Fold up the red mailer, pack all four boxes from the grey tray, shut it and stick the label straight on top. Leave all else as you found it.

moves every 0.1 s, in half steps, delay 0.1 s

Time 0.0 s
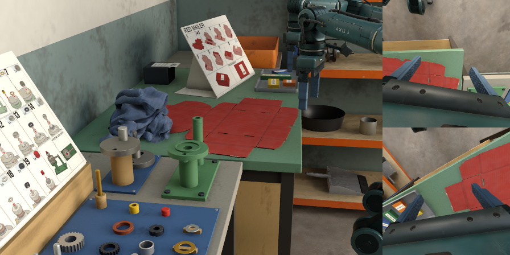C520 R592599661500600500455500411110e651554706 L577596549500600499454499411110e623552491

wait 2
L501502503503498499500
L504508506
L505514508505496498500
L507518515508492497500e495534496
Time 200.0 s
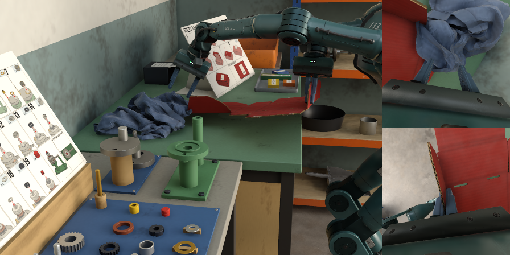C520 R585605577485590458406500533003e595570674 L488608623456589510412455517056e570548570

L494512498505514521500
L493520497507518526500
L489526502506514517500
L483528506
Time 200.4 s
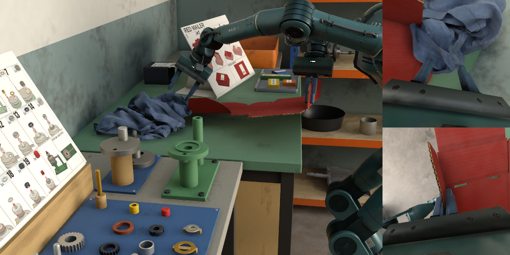C520 R585605577485590458406500533003e595570674 L487610623445582518421443523056e571544565

L480532507
L483526506500500500490e498522523
L490514505502500501490
L497504501500500500490
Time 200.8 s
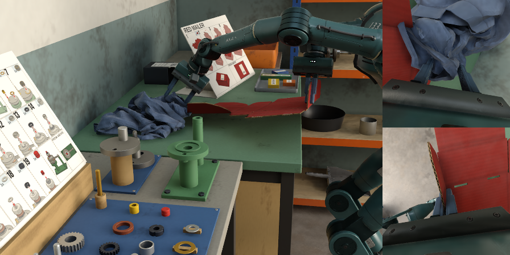C520 R585605577486590458406500533003e595570674 L483616624445581519422441524053e570548568

L500500500500500500490
L500498500499500502490
L500500500500500500490
L500500500500500500490
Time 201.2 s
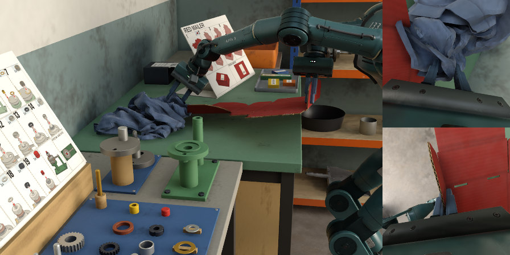C520 R585605577485590458406500533003e595570674 L483616624444581519423441524033e570548569

L500500500500500500490
L500500500500500500490
L500500500500500500492
L500500500500500500494
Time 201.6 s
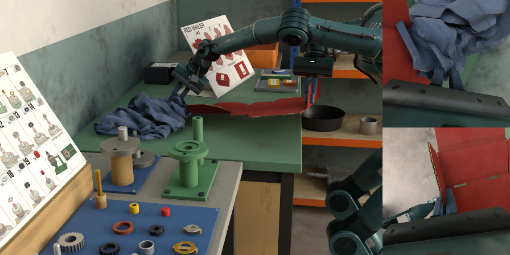C520 R585605577485590458406500533003e595570674 L483616624444581519423441524013e570548569

hold
hold
hold
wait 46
L492484493506498507500
